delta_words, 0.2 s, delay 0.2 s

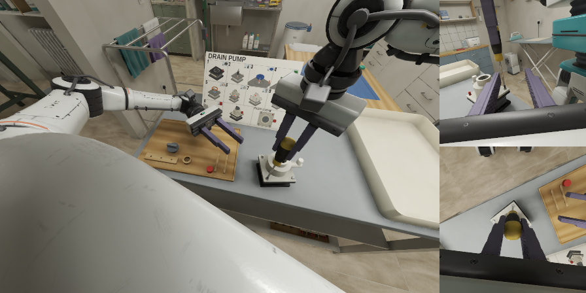R 162 296 218, 0 100 0, -70 0 72, 29. L 43 362 289, 68 5 -73, -74 0 -68, 50. Base. Head 32 52. Camera 526, 0 79 61, 100 0 0

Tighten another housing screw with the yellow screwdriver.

R down 5 cw 5 close 10 L away 1 tipaway 0
